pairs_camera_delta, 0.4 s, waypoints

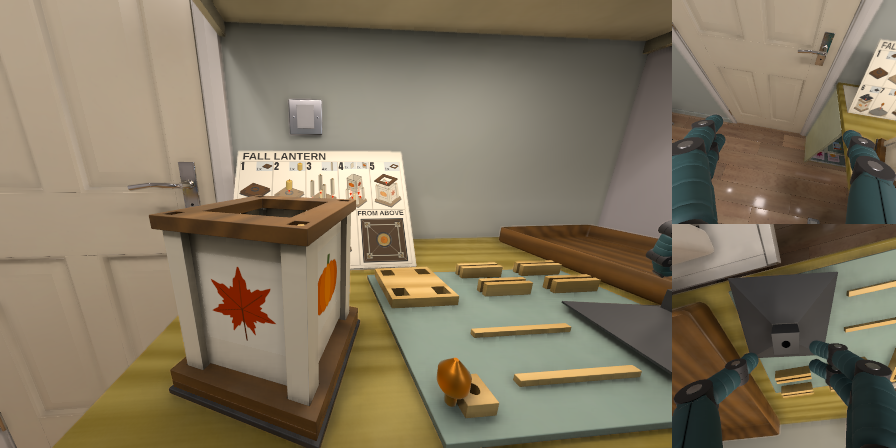R 411 52 239, 3 87 49, -100 -2 9, 56, tips 0 -37 145, 12 36 146, -12 36 147. L -472 -128 89, -15 44 89, 98 -6 20, 126, tips 0 75 145, 12 -74 147, -12 -74 147. Base. Head 0 14. Camera 214, 0 -97 -24

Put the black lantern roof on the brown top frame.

R: position x=-1 y=+7 z=+2 rotation rx=+0.1 ry=+0.1 rz=-0.2 grip=+1 thumb thumb_x=+0 thumb_y=+0 thumb_z=+0 index index_x=+0 index_y=+0 index_z=+0 middle middle_x=+0 middle_y=+0 middle_z=+0 | L: position x=+0 y=+0 z=+0 rotation rx=-0.1 ry=+0.0 rz=+0.0 | base forward=+0 left=+0 turn_left=+0.0 | head pan=+0.4 tilt=+0.0
